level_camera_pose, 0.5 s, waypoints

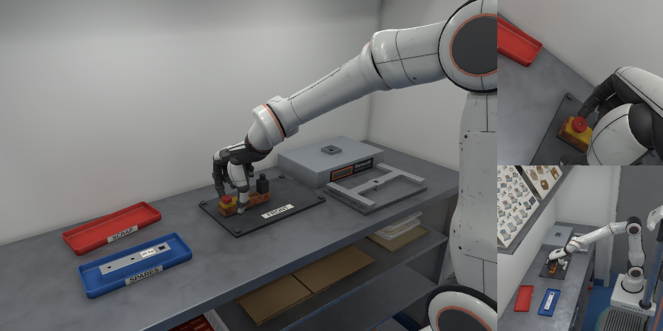R -58 464 838, -5 100 7, -57 -8 82, 40, tips 22 26 177, 22 113 178, 9 61 105, -14 57 94, -30 55 85. Base. Camera 531, -1 40 92, 100 3 0
R486616460495600507443492582040t500500500i500500500m500500500r500500500l500500500 B500500500

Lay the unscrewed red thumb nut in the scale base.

R482615464498600502443497582030t500508499i500493499m499500501r501500500l500500501
